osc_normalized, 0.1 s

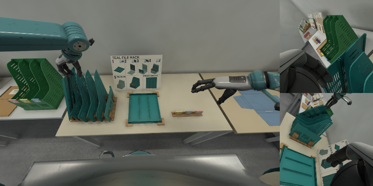R 347 -309 340, 10 15 -98, 48 86 18, 96, tips 15 -12 123, 21 106 124, 4 106 125. L 497 318 355, 1 8 -100, -12 -99 -8, 26, tips 15 -26 124, 21 -67 125, 4 -68 125. Base. Camera 118 -3 681, 60 -2 -80, -4 -100 0

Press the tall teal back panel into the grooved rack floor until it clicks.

[0.000, 0.000, 0.000, 0.000, 0.000, 0.000, -1.00, 0.000, 0.000, 0.000, 0.000, 0.000, 0.000, 0.000, 0.000, 0.000, -0.021, 0.042, -0.004, 0.006, -0.003, 0.045, 0.46, 0.000, 0.000, 0.000, 0.000, 0.000, 0.000, 0.000, 0.000, 0.000, 0.000, 0.000, 0.000]
